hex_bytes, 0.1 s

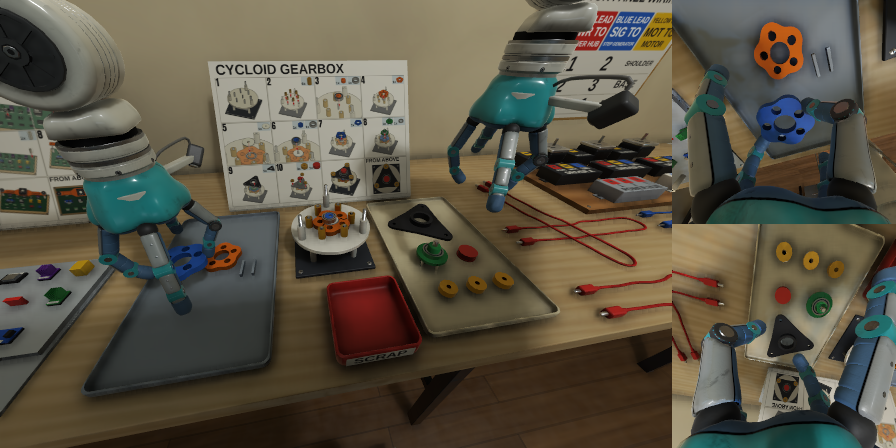R 210 149 299, -1 100 1, -94 -1 35, 45, tips 0 -34 124, 96 0 108, 0 24 124, -96 0 108. L -203 215 199, 0 100 0, 85 0 52, 52, tips 0 32 122, 75 0 122, 0 -33 122, -76 0 122. Base. Head -10 38. Camera 286, 0 62 79, 100 0 0

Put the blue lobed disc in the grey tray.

800800800800800800C5D8008368008008008008007D38028008008008047EC8797EC8007EDB55800800800800800800800800800800800800800800800800800
